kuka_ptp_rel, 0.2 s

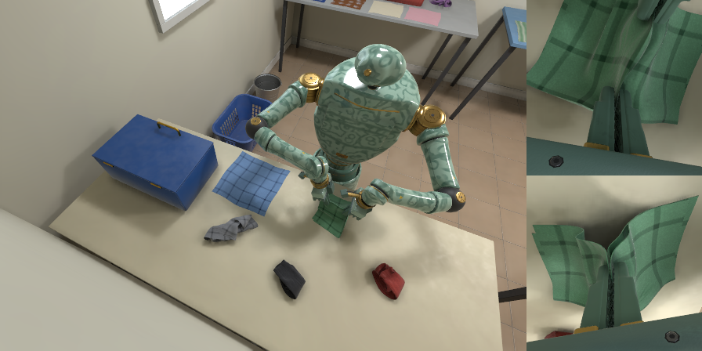R joints 96 28 -88 107 -115 78 -34, 479 2 63, 0 42 -91, -100 -1 0, 3. L joints 81 34 -67 109 116 -111 17, 492 89 63, -1 -25 -97, -100 -1 1, 3. Torso joints 202. Base. Camera 1031 -47 960, -51 -23 -83, -42 91 1

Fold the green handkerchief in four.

R: PTP_REL {A1 0.45, A2 -0.10, A3 0.24, A4 -0.09, A5 0.43, A6 0.41, A7 -0.14}
R: GRIP(3.4)
L: PTP_REL {A1 -0.14, A2 -0.22, A3 0.92, A4 0.14, A5 0.83, A6 -1.31, A7 0.83}
L: GRIP(3.4)
SET_torso({t1 1.2})
